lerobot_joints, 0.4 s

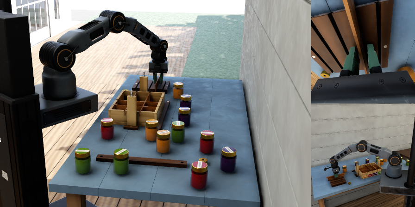R joints 0 63 60 0 57 -36, 657 -1 845, 0 1 -100, 59 -81 0, 20. Torso joints 513. Base. Camera -872 -1470 1492, 67 65 -34, 70 -72 1
{"j1.pos": 0.2, "j2.pos": 63.1, "j3.pos": 59.9, "j4.pos": 0.4, "j5.pos": 57.0, "j6.pos": -36.3, "grip.pos": 22, "t1.pos": 512.6, "forward.pos": 0.0, "left.pos": 0.0, "turn_left.pos": 0.0}

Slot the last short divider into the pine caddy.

{"j1.pos": 0.2, "j2.pos": 63.1, "j3.pos": 60.0, "j4.pos": 0.4, "j5.pos": 56.9, "j6.pos": -36.3, "grip.pos": 0, "t1.pos": 512.5, "forward.pos": 0.0, "left.pos": 0.0, "turn_left.pos": 0.0}
